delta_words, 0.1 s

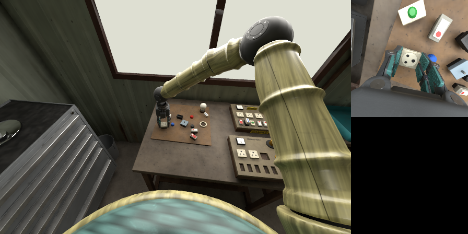R -77 643 587, -1 100 1, 100 1 4, 44. Base. Camera 689, 0 71 71, 100 0 0

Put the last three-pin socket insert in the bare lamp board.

R up 9 close 12 B500500500
